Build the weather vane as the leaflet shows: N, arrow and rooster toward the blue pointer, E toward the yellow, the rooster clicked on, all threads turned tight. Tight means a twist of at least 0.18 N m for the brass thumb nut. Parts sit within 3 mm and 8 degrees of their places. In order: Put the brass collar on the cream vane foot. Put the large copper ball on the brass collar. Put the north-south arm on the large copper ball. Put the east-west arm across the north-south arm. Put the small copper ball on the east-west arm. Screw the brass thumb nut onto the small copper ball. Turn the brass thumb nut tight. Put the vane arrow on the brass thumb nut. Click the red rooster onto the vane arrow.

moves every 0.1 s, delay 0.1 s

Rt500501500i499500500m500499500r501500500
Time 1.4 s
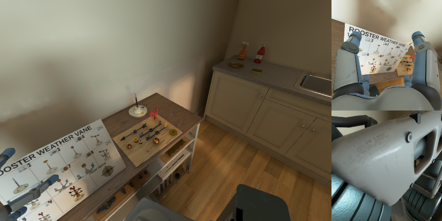C538 R392601291477544587597512520160t500407658i593500658m500593658r407500658e464552232 E432538

Rt500512500i488500500m500488500r512500500
R500499500
Rt500511499i489500499m500489499r511500499
Rt500510499i490500499m500490499r510500499
Rt500511500i489500500m500489500r511500500
Rt500513500i488500500m500488500r512500500
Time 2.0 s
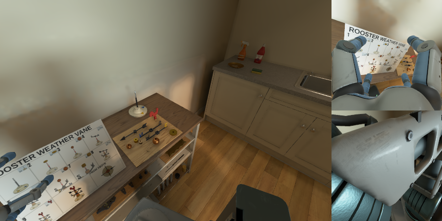C538 R392601291477544587597512520135t500424657i577500657m500577657r423500657e464552232 E432538

Rt500513500i488500500m500488500r512500500
Rt500512500i488500500m500488500r512500500
Rt500512500i488500500m500488500r512500500
Rt500512500i488500500m500488500r512500500
Rt500512500i488500500m500488500r512500500
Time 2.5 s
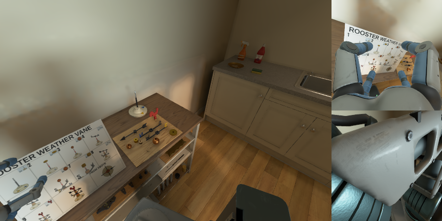C538 R392601291477544587597512520098t500443657i560500658m500560658r440500658e464552232 E432538

Rt500512500i488500500m500488500r512500500
Rt500506500i488500500m500488500r512500500
Rt500505500i495500500m500495500r505500500
Rt500503500i495500500m500495500r505500500
Rt500503499i495500499m500495499r505500499
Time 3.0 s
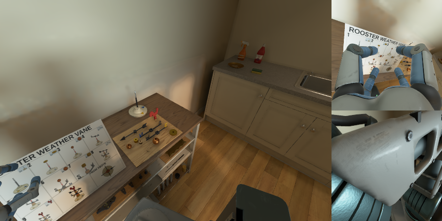C538 R392601291477544587597512520070t500456657i546500658m500546658r454500658e464552232 E432538

Rt500509497i485500496m500485496r515500496
Rt500504500i494500499m500494499r506500499
Rt500508498i488500497m500488497r512500497
Rt500496502i506500502m500506502r494500502
hold
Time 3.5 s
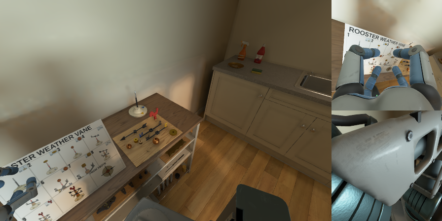C538 R392601291477544587597512520050t500465656i534500655m500534655r466500655e464552232 E432538

Ri508500502m500508502r492500502
hold
Rt500499500 B500500499
B500500495
B499500489
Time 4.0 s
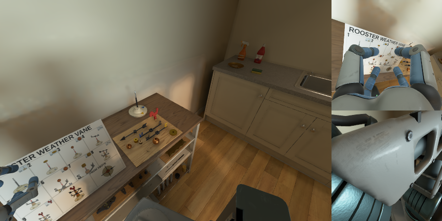C538 R392601291477544587597512520063t500459658i541500657m500541657r459500657e464552232 E432538

B498500483
B498500479
R500500501 B498500475
R500500501 B498500470
B497500464
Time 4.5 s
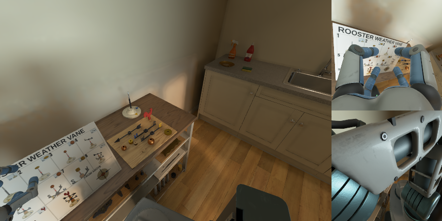C538 R392601291477544587597512520063t500459658i541500657m500541657r459500657e464552233 E432538

B497500460
B497500456
R500500501 B496500452
B496500448
B495500444
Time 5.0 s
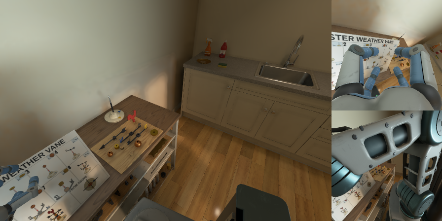C538 R392601291477544587597512520063t500459658i541500657m500541657r459500657e464552233 E432538

B495500440
B495500437
B495500434
B494500430
B494500427
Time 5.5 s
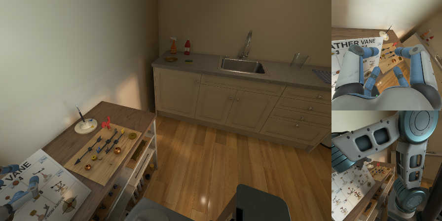C538 R392601291477544587597512520063t500459658i541500657m500541657r459500657e463552233 E432538

B494500425
B494501422
R500500501 B493501420
B493501419
B494501418
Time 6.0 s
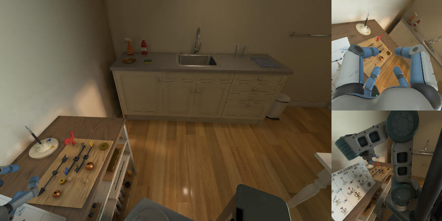C538 R392601292477544587597512520063t500459658i541500657m500541657r459500657e463552234 E432538

B494501416
B493501416
B493501416
B493501416
B493501416
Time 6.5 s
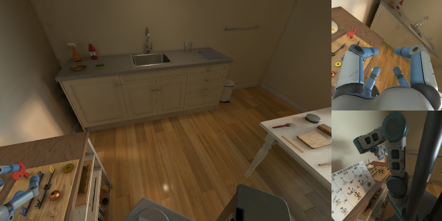C538 R392601292477544587597512520063t500459658i541500657m500541657r459500657e463552234 E432538

B493501416
B493501417
B494501418
B494501420
B494501422
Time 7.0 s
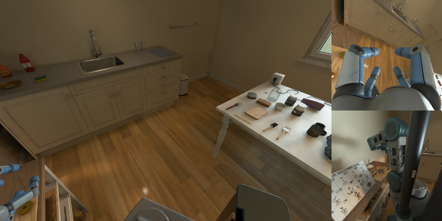C538 R392601292477544587597512520063t500459658i541500657m500541657r459500657e463552234 E432538

B494501424
B494501426
B494501429
B495501432
B495501435
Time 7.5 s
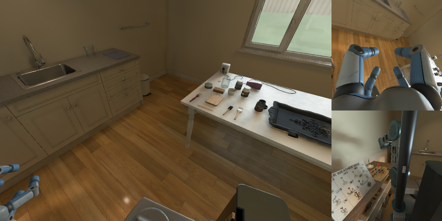C538 R392601292477544587597512520063t500459658i541500657m500541657r459500657e463552233 E432538

B495501438
B496501442
R500500499 B496501446
B496501449
B496501453
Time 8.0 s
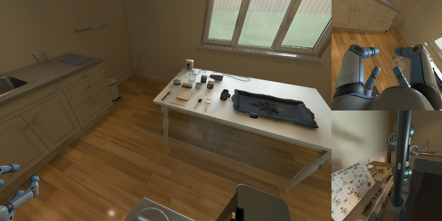C538 R392601291477544587597512520063t500459658i541500657m500541657r459500657e464552233 E432538

B497501458
B498501462
B498501466
B498501471
B498501476
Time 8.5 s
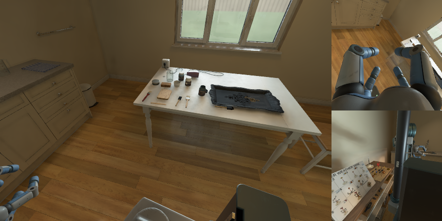C538 R392601291477544587597512520063t500459658i541500657m500541657r459500657e464552233 E432538

B499501481
B499501486
R500500499 B499501491
hold
B506501499
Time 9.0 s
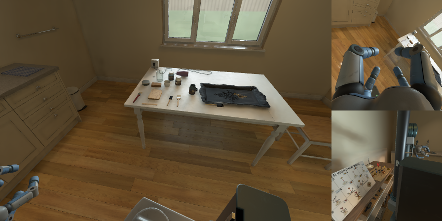C538 R392601291477544587597512520063t500459658i541500657m500541657r459500657e464552232 E432538

B516501500
B528500496
B540500491
B549500491
B555499492
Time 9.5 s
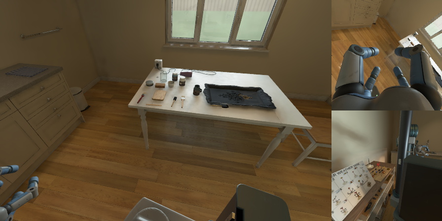C538 R392601291477544587597512520063t500459658i541500657m500541657r459500657e461552233 E432538

B560499492
B561499494
B559499495
B555498495
B548498495
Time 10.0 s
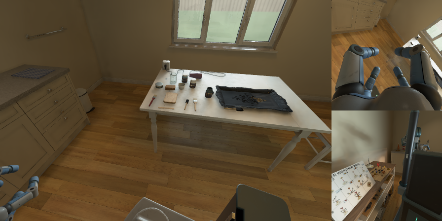C538 R392601291477544587597512520063t500459658i541500657m500541657r459500657e461552234 E432538

B539498498
B527498500
B514499501
B505499504
B501499508
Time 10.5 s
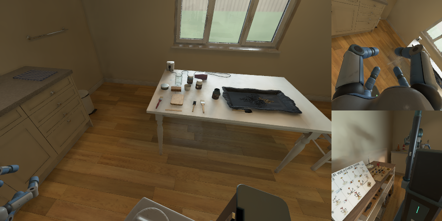C538 R392601291477544587597511520063t500459658i541500657m500541657r459500657e464552232 E432538

B502499514
B504499520
B505499526
B506499532
B507499537
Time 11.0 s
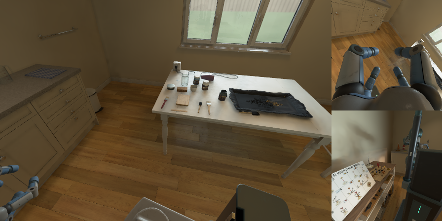C538 R392601291477544587597512520063t500459658i541500657m500541657r459500657e464552232 E432538

B509499542
B510499548
B511499553
R500500499 B512499558
B514499564
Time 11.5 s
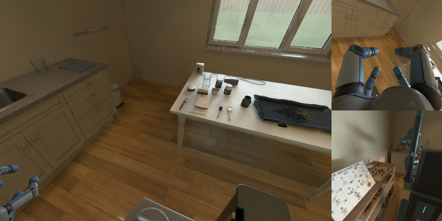C538 R392601291477544587597512520063t500459658i541500657m500541657r459500657e464552232 E432538

B515500569
B515500574
B515500577
B516500580
R500500500 B518500583
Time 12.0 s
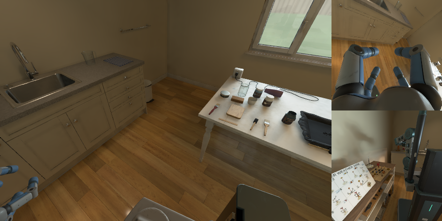C538 R392601291477544587597512520063t500459658i541500657m500541657r459500657e464552232 E432538

B518501586
B518501589
B518501589
B519501590
B519501591
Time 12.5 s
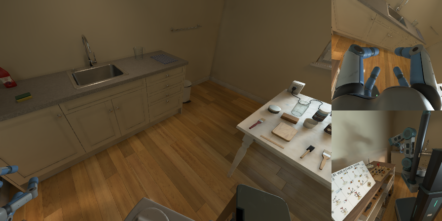C538 R392601291477544587597512520063t500459658i541500657m500541657r459500657e464552231 E432538

B519501591
B519501589
B518501588
B518501587
B518501584
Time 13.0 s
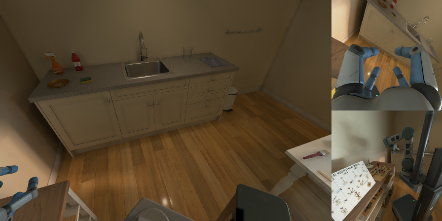C538 R392601291477544587597512520063t500459658i541500657m500541657r459500657e464552231 E432538

B517501582
B516501579
B516501574
B515501569
B514501566
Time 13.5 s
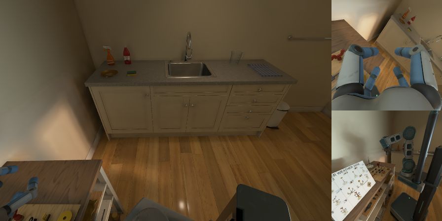C538 R392601291477544587597512520063t500459658i541500657m500541657r459500657e464552232 E432538

B513501561
B512501555
B510501549
B509501543
B508501537
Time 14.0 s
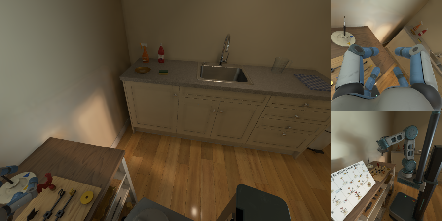C538 R392601291477544587597512520063t500459658i541500657m500541657r459500657e464552232 E432538

R500500501 B507501530
B506500524
B505500517
R500500502 B503500512
hold
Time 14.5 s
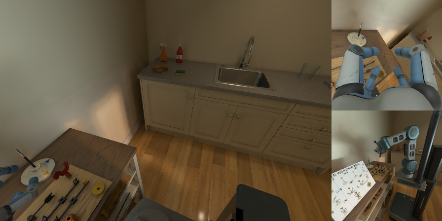C538 R392601291477544587597512520063t500459658i541500657m500541657r459500657e464552232 E432538

hold
hold
B500500500
E511502
E535506
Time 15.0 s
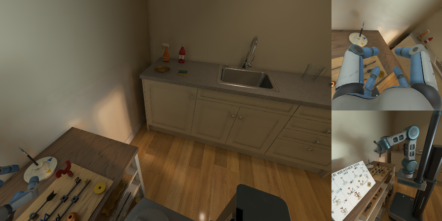C538 R392601291477544587597512520063t500459658i541500657m500541657r459500657e464552232 E432538

E568512
E600518
E623523
E632524
E627523
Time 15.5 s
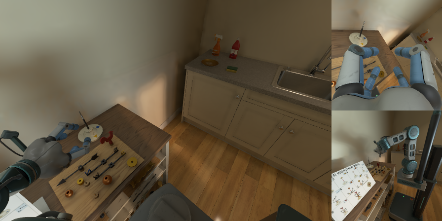C543 R433599333518544588596512475063t500459658i541500657m500541657r459500657e471550248 E459543

E609520
E578514
hold
hold
hold
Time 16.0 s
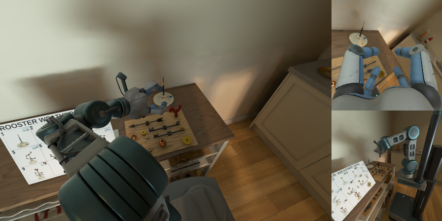C548 R489597352557544570574512433063t500459658i541500657m500541657r459500657e484548259 E486548

hold
hold
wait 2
B503500503
B512500514
B523501529
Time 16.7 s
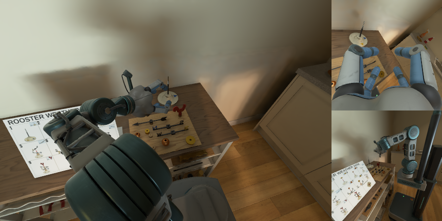C548 R491597352557544569573512432063t500459658i541500657m500541657r459500657e484548261 E487548

R499501502 B527501535
B519501525
hold
hold
hold
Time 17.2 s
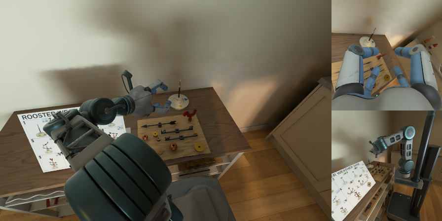C548 R491597352557544569573512432064t500459658i541500657m500541657r459500657e485548260 E487548

hold
hold
hold
hold
hold
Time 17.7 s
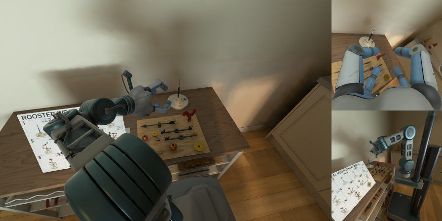C548 R491597352557544569573512432064t500459658i541500657m500541657r459500657e485548260 E487548

R501501501
R506505504497501500500
R515514509493502500500
R527526514488503500500
R539537517483504501500
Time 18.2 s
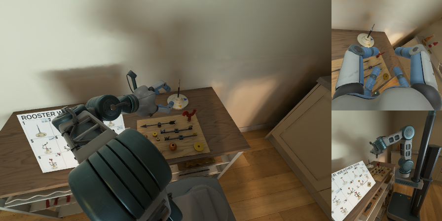C548 R497603356560550563571505429064t500459658i541500657m500541657r459500657e485548263 E487548

R549546515478505504500
R557552509475506507500
R560556500473506511500
R559557490473505515500
R553555481476504519500
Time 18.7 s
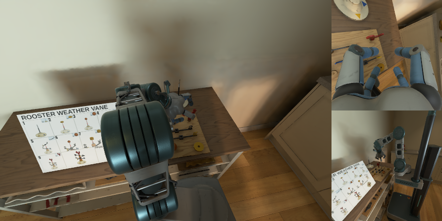C548 R526632357555579527564480426064t500459658i541500657m500541657r459500657e489548281 E487548

R544549474480504523500
R533542472484503525500
R523534474489502524500
R515525477494502523500
R508517482498501520500
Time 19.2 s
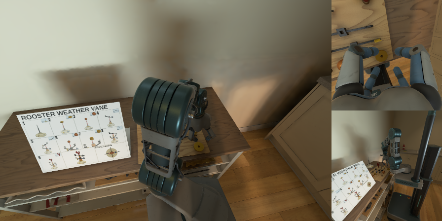C548 R542654343518598500568487428064t500459658i541500657m500541657r459500657e499548294 E487548

R504511487500501516500
R502506492501501511500
R501503496501500507500
R500501499500500503500
hold
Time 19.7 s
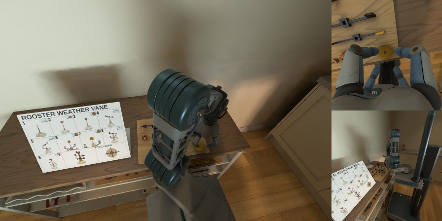C548 R542657340500600500569500427064t500459658i541500657m500541657r459500657e504548298 E487548

R500500500
hold
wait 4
R500504500
R499510501
R498517501
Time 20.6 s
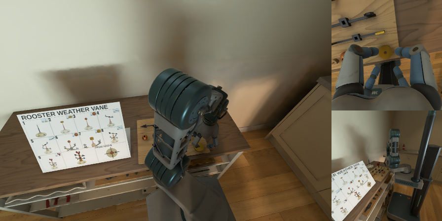C548 R542659340500600500569500427064t500459658i541500657m500541657r459500657e505548299 E487548

R497521501
R498518501
R499512501
R499506501
hold
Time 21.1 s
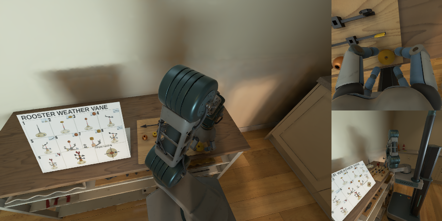C548 R541667340500600500569500427064t500459658i541500657m500541657r459500657e509549304 E487548

R500500500
hold
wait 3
R500503500e500503499
R500507500e502505501
R500510499e504505503
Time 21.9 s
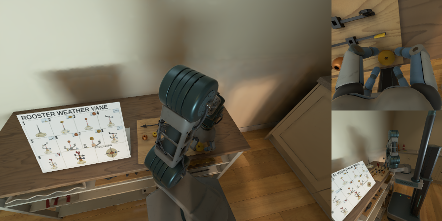C548 R541668340500600500569500427064t500459658i541500657m500541657r459500657e509550304 E487548

R500510500
R500509500
R500507500
R500504500
R500502500
